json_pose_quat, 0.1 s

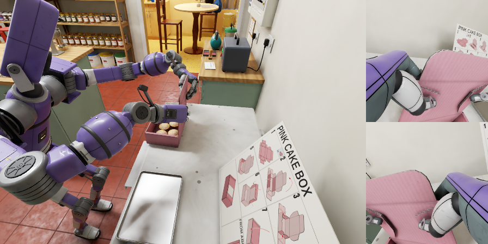R 662 85 168, 6 82 -57, 100 -5 4, 3, tips 13 30 123, 20 49 125, 5 48 125, -13 48 121. L 668 204 168, -7 -82 -57, -100 9 -1, 3, tips 15 -30 124, 21 -48 124, 3 -48 124, -12 -47 121. Base. Camera 751 -504 593, -11 77 -63, 99 14 0
{"right": {"position": [0.662, 0.085, 0.168], "rotation": [0.305, -0.635, -0.619, -0.347], "gripper": 0.003, "thumb": [0.013, 0.030, 0.123], "index": [0.020, 0.049, 0.125], "middle": [0.005, 0.048, 0.125], "ring": [-0.013, 0.048, 0.121]}, "left": {"position": [0.668, 0.204, 0.168], "rotation": [0.338, 0.598, -0.655, 0.315], "gripper": 0.003, "thumb": [0.015, -0.030, 0.124], "index": [0.021, -0.048, 0.124], "middle": [0.003, -0.048, 0.124], "ring": [-0.012, -0.047, 0.121]}, "base": [0.000, 0.000, 0.000]}

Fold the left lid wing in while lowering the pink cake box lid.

{"right": {"position": [0.657, 0.085, 0.167], "rotation": [0.280, -0.627, -0.627, -0.368], "gripper": 0.000, "thumb": [0.013, 0.058, 0.112], "index": [0.019, 0.033, 0.117], "middle": [0.005, 0.038, 0.119], "ring": [-0.012, 0.045, 0.120]}, "left": {"position": [0.663, 0.204, 0.168], "rotation": [0.321, 0.588, -0.664, 0.333], "gripper": 0.000, "thumb": [0.018, -0.057, 0.113], "index": [0.019, -0.032, 0.116], "middle": [0.005, -0.039, 0.119], "ring": [-0.011, -0.044, 0.119]}}
